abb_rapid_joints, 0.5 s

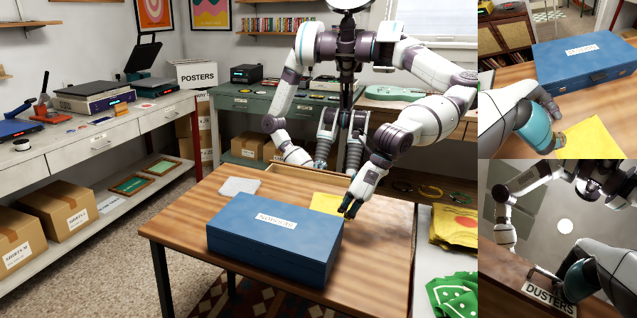R joints 25 24 -69 81 -135 -95 131, 430 -8 729, 97 10 21, -21 0 98, 0, tips 20 52 151, 27 64 153, 6 60 152. L joints 99 39 -87 70 87 -54 40, 878 186 874, -30 -37 -88, -95 0 32, 27, tips 21 -34 153, 30 -82 154, 5 -81 155. Torso joints 475. Base. Camera 1824 294 1456, -80 -42 -42, -45 89 -2
T_ROB_R: MoveAbsJ [24.7,23.9,-69.3,80.6,-135.1,-95.5,130.8], vmax, fine, tool0;
T_ROB_R: g_MoveTo 0.0;
T_ROB_R: Set_thumb [19.5,52.2,151.5];
T_ROB_R: Set_index [26.6,63.7,152.7];
T_ROB_R: Set_middle [6.0,60.4,152.1];
T_ROB_L: MoveAbsJ [98.9,39.1,-87.2,70.4,86.8,-53.9,39.7], vmax, fine, tool0;
T_ROB_L: g_MoveTo 27.0;
T_ROB_L: Set_thumb [21.2,-34.2,153.3];
T_ROB_L: Set_index [29.7,-81.8,154.3];
T_ROB_L: Set_middle [5.5,-81.5,154.6];
Set_torso [474.5];
Set_base [0.0,0.0,0.0];

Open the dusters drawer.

T_ROB_R: MoveAbsJ [23.8,24.3,-69.7,81.5,-135.6,-95.8,130.1], vmax, fine, tool0;
T_ROB_R: Set_thumb [25.6,79.0,139.4];
T_ROB_R: Set_index [29.0,47.5,145.6];
T_ROB_R: Set_middle [6.5,55.4,149.5];
T_ROB_L: MoveAbsJ [98.9,39.2,-87.2,70.5,86.8,-53.9,39.8], vmax, fine, tool0;
T_ROB_L: g_MoveTo 27.2;
T_ROB_L: Set_thumb [21.2,-34.3,153.3];
T_ROB_L: Set_index [29.7,-81.6,154.3];
T_ROB_L: Set_middle [5.5,-81.6,153.9];
Set_base [0.1,0.0,0.0];
